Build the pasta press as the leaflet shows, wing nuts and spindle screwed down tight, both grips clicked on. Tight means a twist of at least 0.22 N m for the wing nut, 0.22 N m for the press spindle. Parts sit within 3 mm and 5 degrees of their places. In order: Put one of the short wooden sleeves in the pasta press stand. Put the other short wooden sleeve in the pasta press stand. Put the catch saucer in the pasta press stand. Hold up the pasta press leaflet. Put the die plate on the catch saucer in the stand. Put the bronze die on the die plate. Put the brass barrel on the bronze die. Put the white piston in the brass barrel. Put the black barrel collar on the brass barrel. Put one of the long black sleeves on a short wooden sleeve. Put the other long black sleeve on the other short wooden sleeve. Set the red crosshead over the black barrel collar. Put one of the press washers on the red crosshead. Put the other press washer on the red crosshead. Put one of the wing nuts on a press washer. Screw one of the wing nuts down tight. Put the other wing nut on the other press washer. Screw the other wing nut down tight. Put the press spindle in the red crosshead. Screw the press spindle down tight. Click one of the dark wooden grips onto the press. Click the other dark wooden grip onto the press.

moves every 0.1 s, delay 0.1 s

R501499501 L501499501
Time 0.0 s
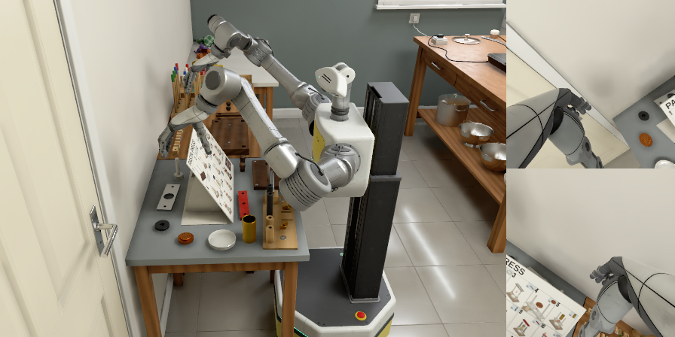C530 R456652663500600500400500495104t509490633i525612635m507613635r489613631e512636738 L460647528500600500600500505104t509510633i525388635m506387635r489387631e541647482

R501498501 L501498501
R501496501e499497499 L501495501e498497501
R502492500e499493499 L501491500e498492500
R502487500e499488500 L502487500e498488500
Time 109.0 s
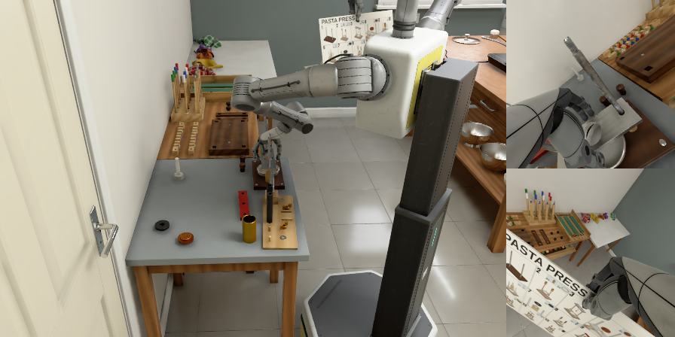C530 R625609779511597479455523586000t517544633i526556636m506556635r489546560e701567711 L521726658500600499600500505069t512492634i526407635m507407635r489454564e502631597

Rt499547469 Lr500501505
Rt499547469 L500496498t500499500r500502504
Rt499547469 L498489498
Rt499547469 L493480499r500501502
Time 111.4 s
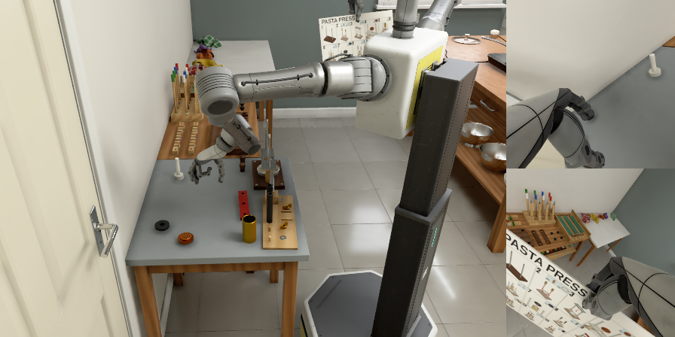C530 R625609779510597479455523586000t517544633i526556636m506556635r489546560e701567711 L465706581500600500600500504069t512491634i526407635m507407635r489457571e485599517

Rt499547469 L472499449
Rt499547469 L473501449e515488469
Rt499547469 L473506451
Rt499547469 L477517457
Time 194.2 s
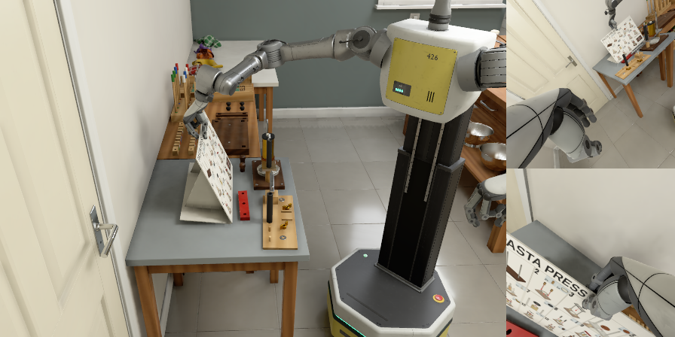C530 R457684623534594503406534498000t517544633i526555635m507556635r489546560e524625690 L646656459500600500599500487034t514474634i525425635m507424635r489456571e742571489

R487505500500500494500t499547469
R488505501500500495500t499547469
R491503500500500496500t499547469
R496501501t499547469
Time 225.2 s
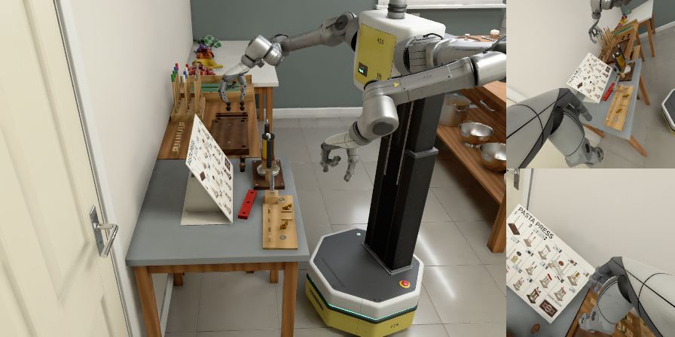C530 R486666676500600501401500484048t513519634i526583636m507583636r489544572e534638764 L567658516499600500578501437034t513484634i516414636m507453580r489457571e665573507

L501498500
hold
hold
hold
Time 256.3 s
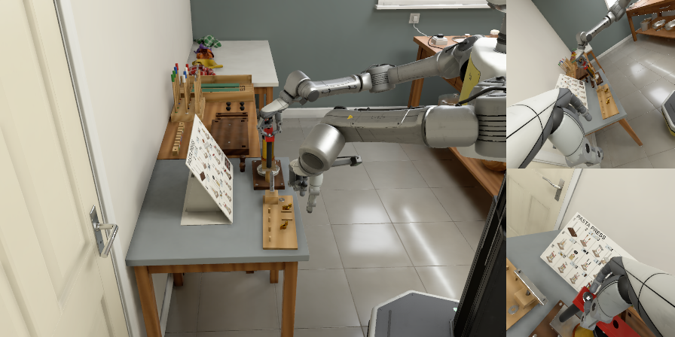C530 R522691641497600496402496479008t517535622i518571624m507548573r489545564e634645673 L542657480501600500522500403034t513484634i516414636m507453580r489457571e613573412

Rt498487500m500499505r500499505
Rt498489500i499503500m500500506r500499505
Rt500499500i500499500m500500504r500500504
Rt500503500
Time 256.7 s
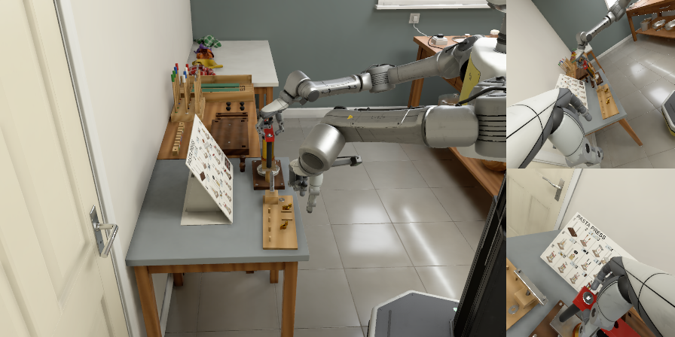C530 R522691641497600496402496479025t515521622i517578624m507547578r489544569e634645673 L542657480501600500522500403034t513484634i516414636m507453580r489457571e613573412

Rm500500501
hold
R502495499
R503488496
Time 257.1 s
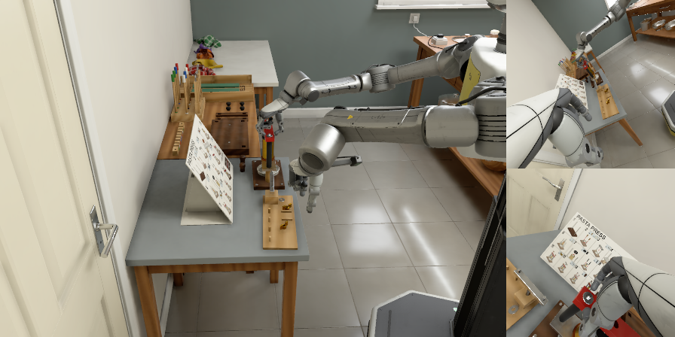C530 R522691641497600496402496479021t515525622i517576624m507547580r489544571e634645673 L542657480501600500522500403034t513484634i516414636m507453580r489457571e613573412

R506486489500502500500e498496501
R509491481500507500500e499503497
R512497474500512500500
R513499470500516500500
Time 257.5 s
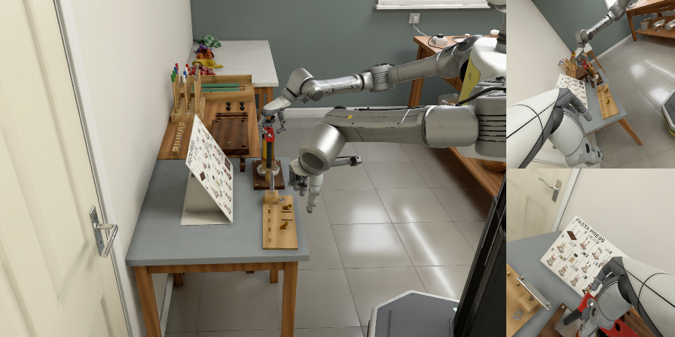C530 R525687635497600497401496485021t515525622i517576624m507547580r489544571e634644673 L542656480501600500522500403034t513484634i516414636m507453580r489457571e613573412

R513500469500518500500
R512500470500519499500
R512502472501519499500
R511505473501519499500
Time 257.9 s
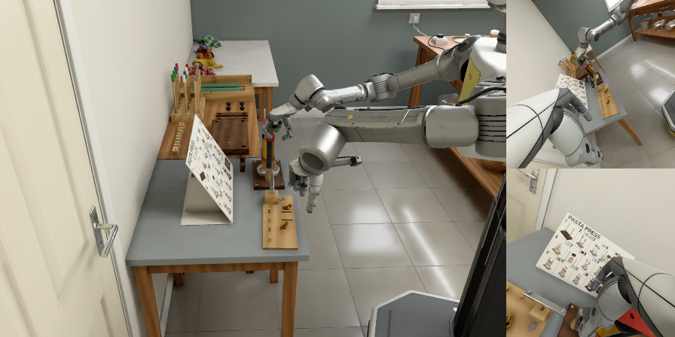C530 R529687623496600497401496511021t515525622i517576624m507547580r489544571e633652667 L542657479501600500522500403034t513484634i516414636m507453580r489457571e613573412

R511509475500519499500
R510512478500519499500
R509517482501519499500
R507521485501519499500e492514473
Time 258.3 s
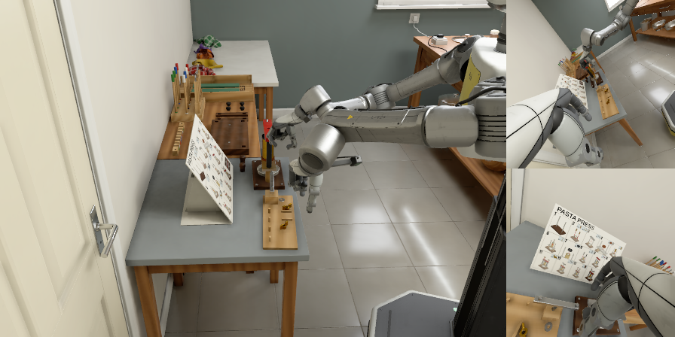C530 R533691613497600499407497538021t515525622i517576624m507547580r489544571e631660656 L542657480501600500522500403034t513484634i516414636m507453580r489457571e613573412

R505524489501519499500
R504525493501519499500
R503526497500519499500
R502526499500519500500
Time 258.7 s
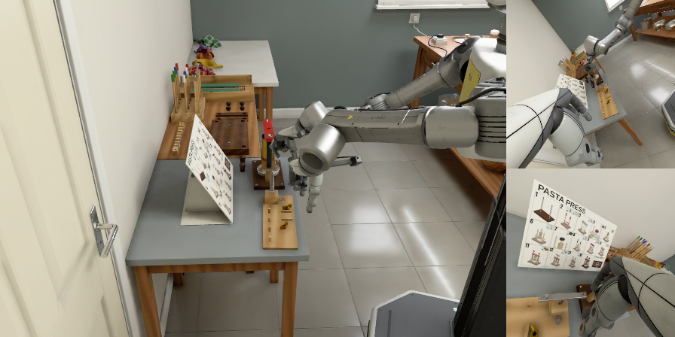C530 R535701609498600500421498562021t515525622i517576624m507547580r489544571e628666645 L542657480501600500522500403034t513484634i516414636m507453580r489457571e613573412

R502527500500519500500
R502527500500519499500
R501528501500519499500e493504474
R501528501501519500500e492502474
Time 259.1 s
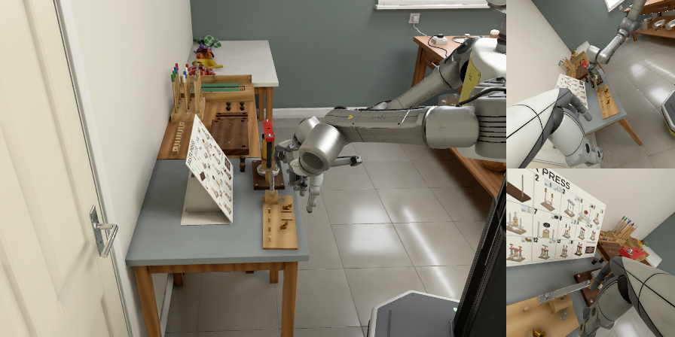C530 R535713608499600500441500581021t515525622i517576624m507547580r489544571e628671634 L542657480500600500522500403034t513484634i516414636m507453580r489457571e613573412

R501529501501519500500
R501530500500519500500
R501532500499518500500
R501534500500516500500
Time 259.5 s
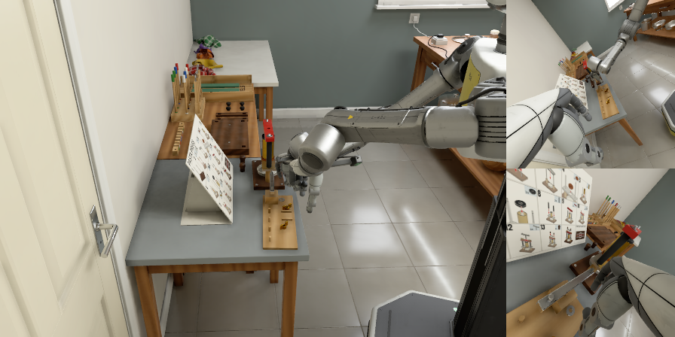C530 R535726608500600500466500594021t515525622i517576624m507547580r489544571e625672623 L542657480501600500522500403034t513484634i516414636m507453580r489457571e613573412

R502532501500511500500
R502527501
R502518501
hold
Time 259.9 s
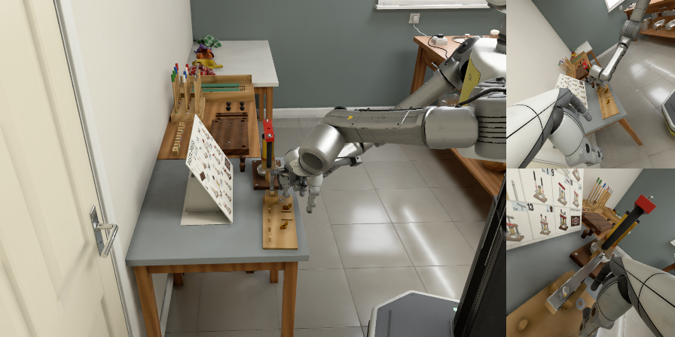C530 R535739609500600500478500598021t515525622i517576624m507547580r489544571e623672613 L542657479501600500522500403034t513484634i516414636m507453580r489457571e613573412

hold
hold
R501499500500501500500
hold
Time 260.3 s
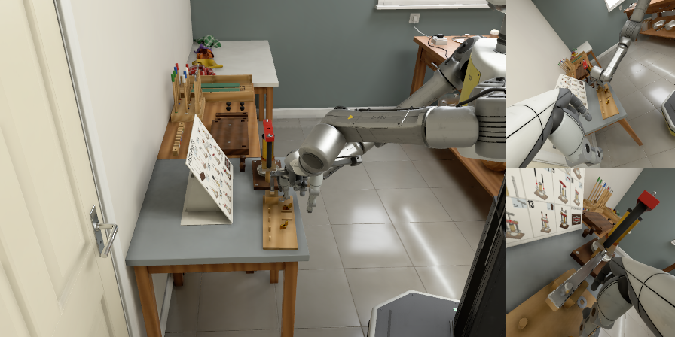C530 R535740609500600500478500598021t515525622i517576624m507547580r489544571e624672613 L542657480501600500522500403034t513484634i516414636m507453580r489457571e613573412

R501499500500500500500
hold
R501503501
R501510502
R500515502e495495493
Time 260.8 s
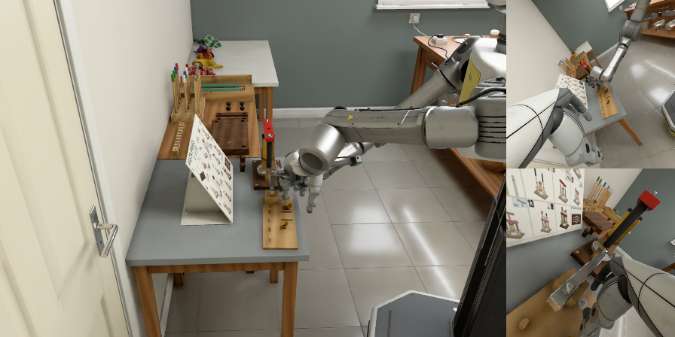C530 R535740608500600500478500598021t515525622i517576624m507547580r489544571e623671612 L542657480501600500522500403034t513484634i516414636m507453580r489457571e613573412

R501514502e494494494
R501509501e496495495
Re498497496
hold
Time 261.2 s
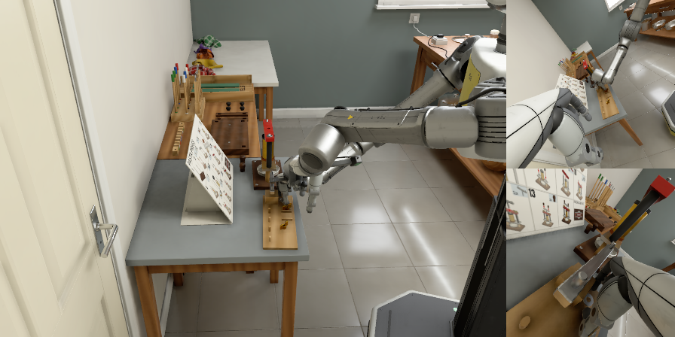C530 R534746609500600501478500598021t515525622i517576623m507547580r489544571e622670610 L542657480501600500522500403034t513484634i516414636m507453580r489457571e613573412

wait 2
Rt500503500i500497500
Rt501504500i501496500
Rt501505500
Rt501505500i501496501
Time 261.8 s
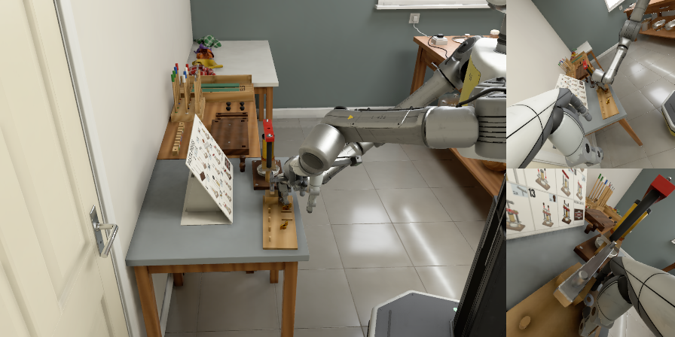C530 R534746609500600501478500598018t516527622i517574623m507547580r489544571e622670610 L542657480501600500522500403034t513484634i516414636m507453580r489457571e613573412

Rt501504500i500496501
Rt501504500
Rt501504500i500495500
R502501500t501504500i501495500
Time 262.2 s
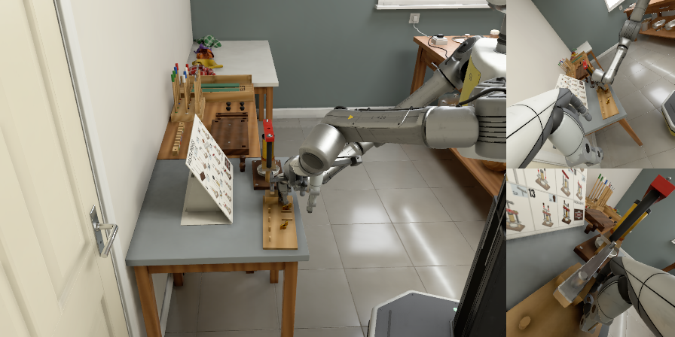C530 R534746609500600501478499598010t517532622i518570624m507547580r489544571e622670610 L542657480501600500522500403034t513484634i516414636m507453580r489457571e613573412

Rt501504500
Rt501504500i501496500
Rt500501500i500499500
Rt500504498i500496498m500500498r500500498
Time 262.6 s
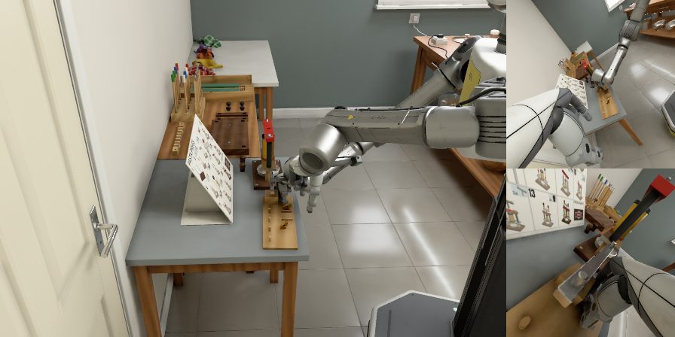C530 R534746609500600501478499598006t517535623i519567624m507547580r489544571e622670610 L542656480500600500522500403034t513484634i516414636m507453580r489457571e613573412

R502498500t500504498i500495498m500500496r500500497
R502492500t500505498r500500497
R502483502500499500500m500500497r500500497
R503474504500498500500t500503499i500497499m500500497r500500497
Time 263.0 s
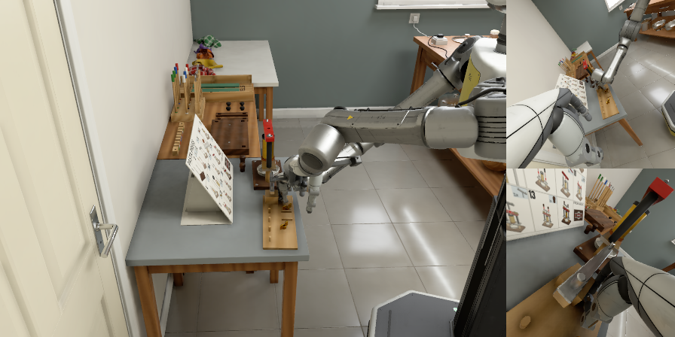C530 R534744609500600500478500598006t517535622i518567623m507547576r489544568e622670611 L541657480501600500522500403034t513484634i516414636m507453580r489457571e613573412

R505464507499494500500m500500497
R506454510499488500500r500501498
R507448511500483500500t500504499e509498543
R507446511500481500500t500504499i501496499e507493543
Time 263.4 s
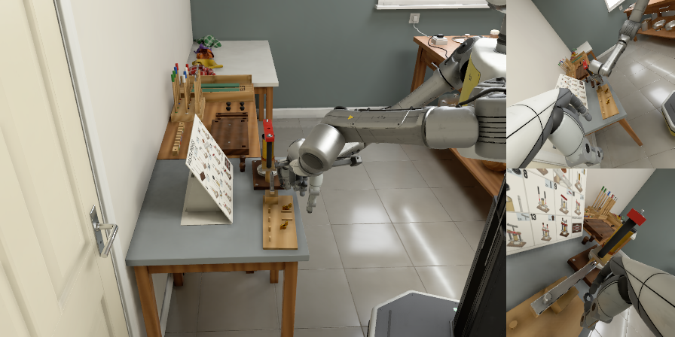C530 R536729612500600500467500594006t517535622i518567624m507547573r489544565e626672622 L542657480501600501522500403034t513484634i516414636m507453580r489457571e613573412

R506447511500481500500t500505499i501495498m500500499r500500499e505490540
R506449511500480500500t500505499m500501498r500501498
R505451512500480499500t500505499
R504452514500480499500t500505498m500501498
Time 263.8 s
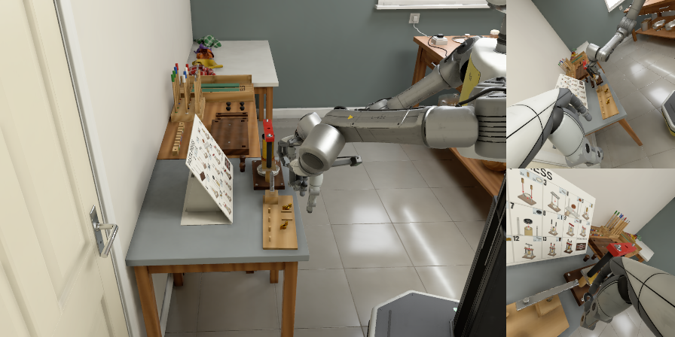C530 R538708616499600500442499581006t517535623i518567624m507548572r489545563e629670639 L542657480501600501522500403034t513484634i516414636m507453580r489457571e613573412

R503455517500480499500t500505498r500500499e502480534
R500459523500480500500e503477536
R497465530500481500500e506476536
R493472536499481500500e508476535
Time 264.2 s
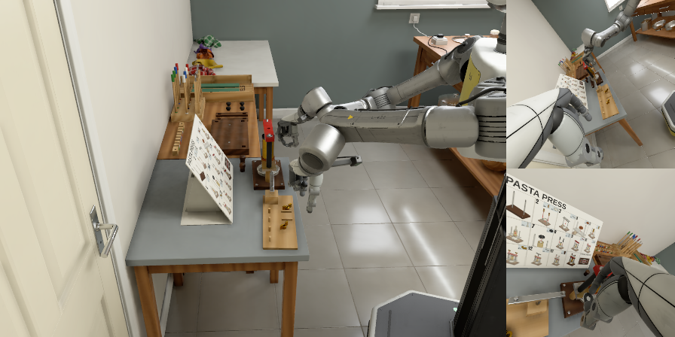C530 R538690624500600501421499562006t517535622i518567624m507548570r489546562e631662654 L542657480501600501522500403034t513484634i516414636m507453580r489457571e613573412

R490480540499481500500
R487487543500480500500
R486493546500480500500
R484497548499481501500
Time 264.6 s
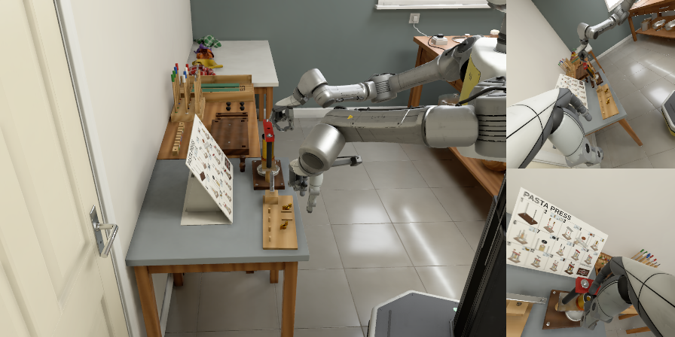C530 R533683640501600501407500537006t517535622i518567624m507548570r489546562e635653668 L542657480501600500522500403034t513484634i516414636m507453580r489457571e613573412

R483499549499481501500
R483499551500481501500
R483500552500481501500
R483500551499483501500
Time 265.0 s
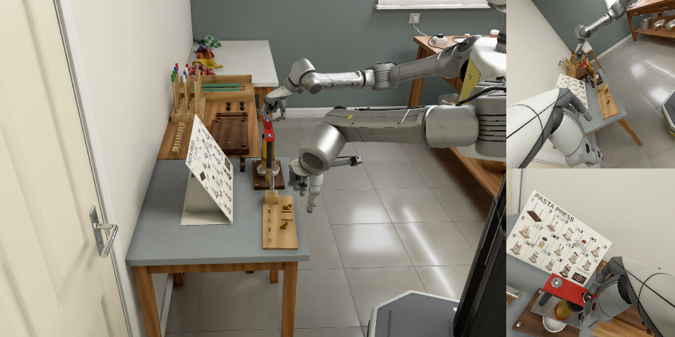C530 R526683660500600501401500510006t517535622i518567624m507548570r489546562e638644676 L542657480500600500522500403034t513484634i516414636m507453580r489457571e613573412

R486503542499488501500
R491508528500494501500
R496509514
R500505506
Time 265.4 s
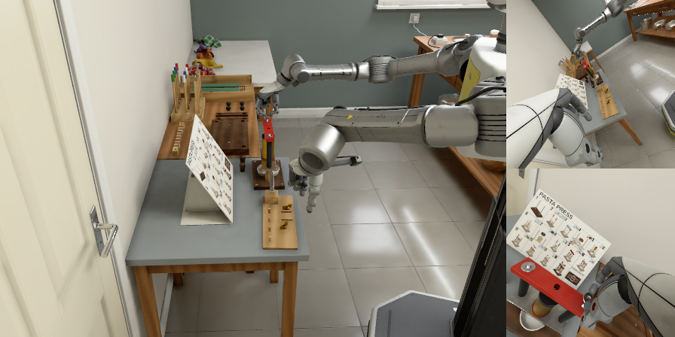C530 R520685675500600500400500495006t517535622i518567624m507548570r489546562e634637677 L542657480501600500522500403034t513484634i516414636m507453580r489457571e613573412

Rt500504499
R502500500t500503499i501496499m500499501r500500501
Rt500503499m500499502r500499502
Rt500503499
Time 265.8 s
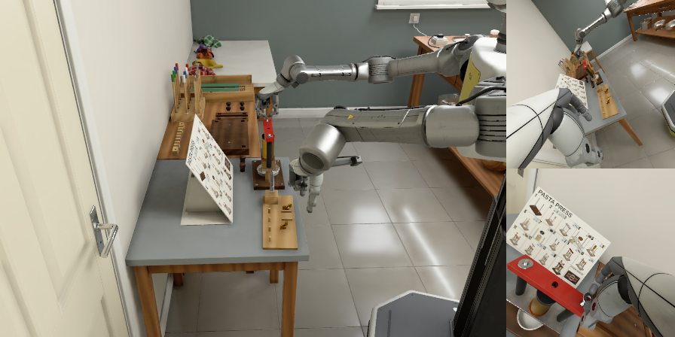C530 R520686675500600500400500496006t517535622i519567624m507548571r489546563e634637677 L542656480500600500522500403034t513484634i516414636m507453580r489457571e613573412

Rt500503499m500500502r500499502
R502502501499500501500
R503505501499500502500
R503508501499500502500
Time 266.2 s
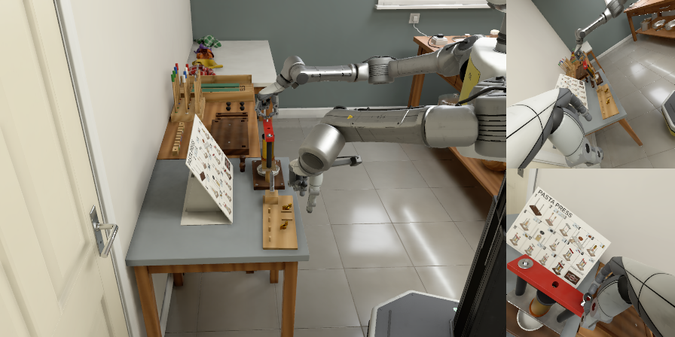C530 R520686675499600499400499496006t517535622i519567624m507548573r489544565e634638677 L542657480501600500522500403034t513484634i516414636m507453580r489457571e613573412

R502509500
R502509500
R501508500
hold
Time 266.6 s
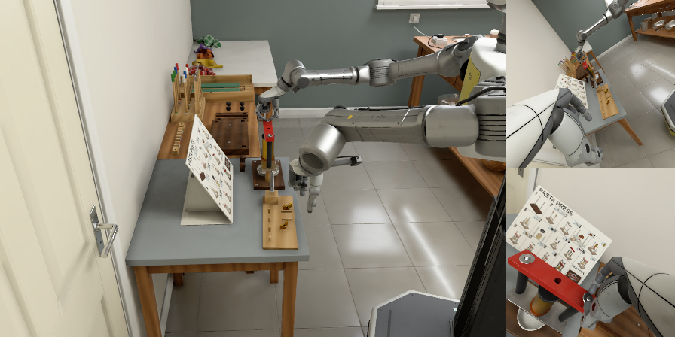C530 R521690676498600499400498496006t517535622i519567624m507548573r489544565e635640677 L542657480501600500522500403034t513484634i516414636m507453580r489457571e613573412

hold
R502500500
hold
Rt500503499i500498499
Rt500501500i500499500
Rt500499500i500501500
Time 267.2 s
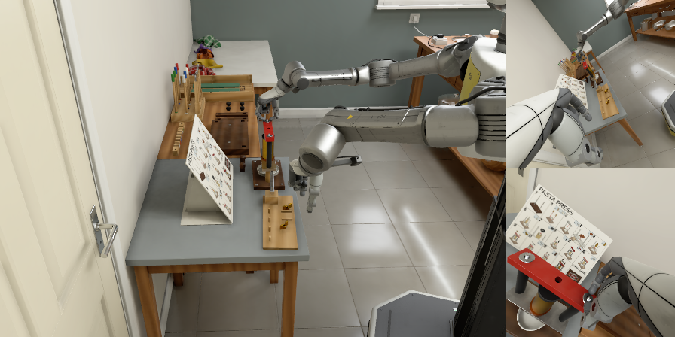C530 R520691675498600499400498496006t517535622i519567624m507548573r489544565e635641676 L542657480501600500522500403034t513484634i516414636m507453580r489457571e613573412

hold
Rt500498500i500502500
hold
Rt499496500i499504500
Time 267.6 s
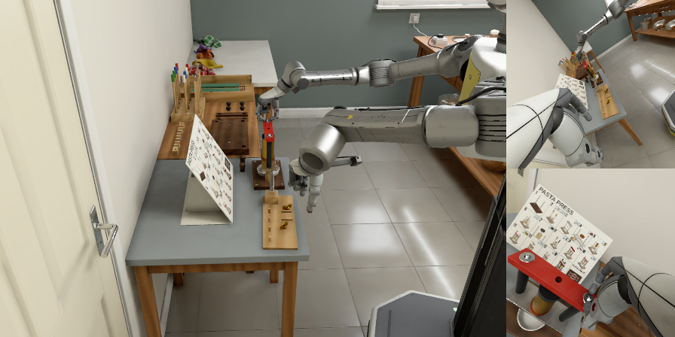C530 R521691675498600499400498496007t517534622i519567623m507548573r489544565e635641676 L542657480501600500522500403034t513484634i516414636m507453580r489457571e613573412

Rt499491500i499508500m500500502r500500502
Rt498490500i498510500m500500505r500499504
Rt498491500i498509500m500500505r500499505
Rt499495500i499502500m500500504
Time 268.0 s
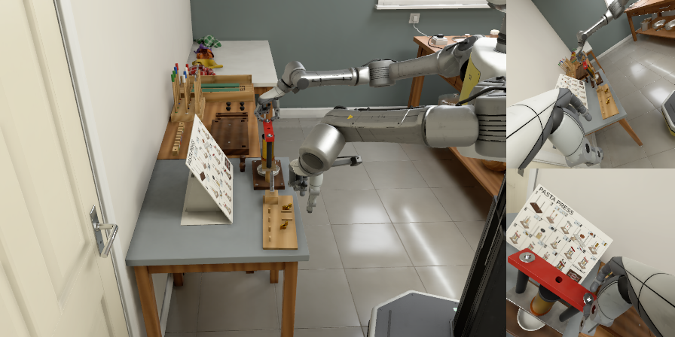C530 R521691675498600499400498496018t516527622i518575623m507547575r489544567e635641676 L542657480501600500522500403034t513484634i516414636m507453580r489457571e613573412

Rt500501500i500498500m500500503r500500502
Rr500500501
Rt500503500i500498500r500500501
hold
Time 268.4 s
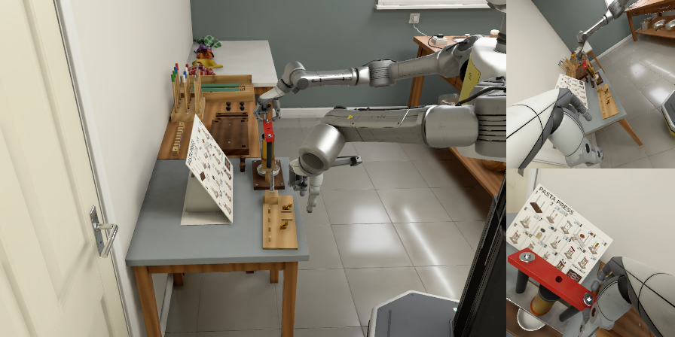C530 R521691675498600499400498496021t515524622i517576623m507547580r489543570e635641676 L542657480501600500522500403034t513484634i516414636m507453580r489457571e613573412

hold
hold
R503491500 L502504501
R506481501 L502508501
R513470501 L502507500
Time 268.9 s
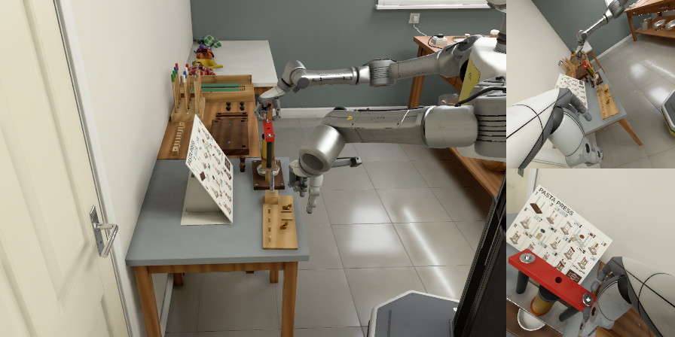C530 R521689675498600499400498496020t516526622i517576623m507547580r489543571e636640677 L542658480501600500522500403034t513484634i516414636m507453580r489457571e613573412

R522464502e516485519
R530457503500499500500e522482523
R535454503e525479524 L502498501
R539456503500498499500
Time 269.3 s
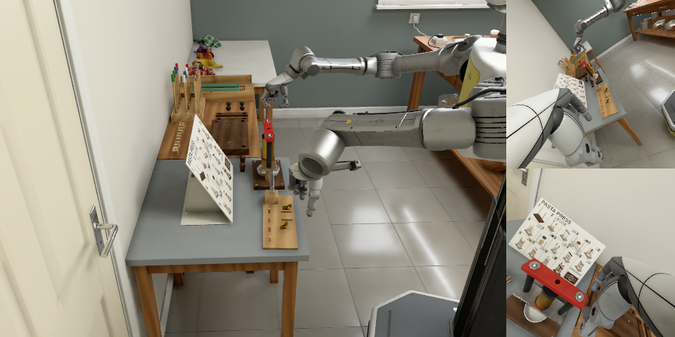C530 R530674676497600500400497495020t516526622i517576623m507547580r489543571e643635684 L542659480501600501522500403034t513484634i516414636m507453580r489457571e613573412

R544460503
R549468504499498499500
R554476504499498499500
R558486505499498498500
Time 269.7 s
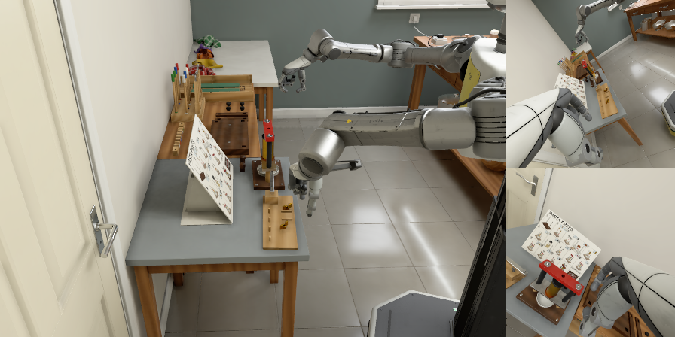C530 R548659677497600500400497493020t516526622i517576623m507547580r489543571e658627694 L542659480501600501522500403034t513484634i516414636m507453580r489457571e613573412

R560493504499498498500
R560498504499498498500
R559500505500498499500
R559500505500498499500
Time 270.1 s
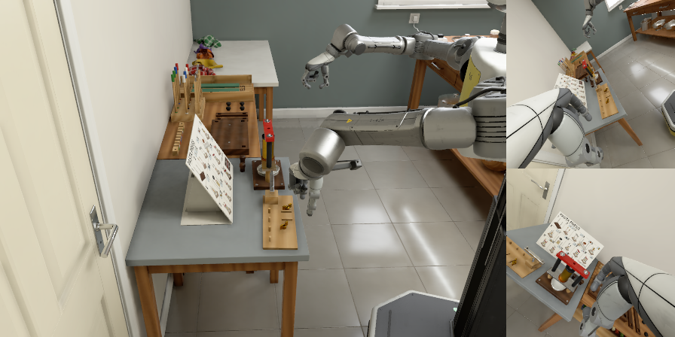C530 R572656679498600500400498490020t516526622i517576623m507547580r489543571e680620701 L542659480501600501522500403034t513484634i516414636m507453580r489457571e612573412

R560500504
R559500504499499498500
R555500504499499498500
R543499503e533438489
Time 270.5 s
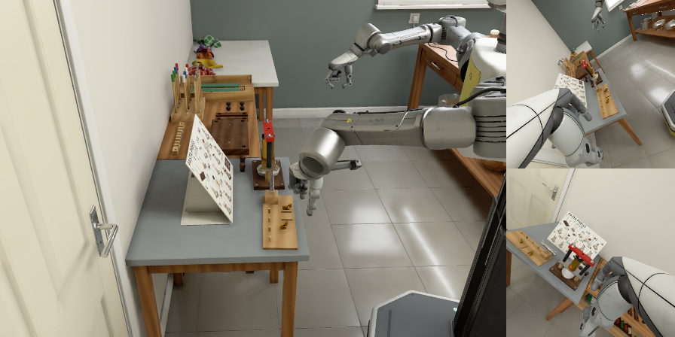C530 R595656681499600500401499488020t516526622i517576623m507547580r489543571e705605702 L542659480501600500522500403034t513484634i516414636m507453580r489457571e612573412

R530499501500499499500
R515500500
hold
hold
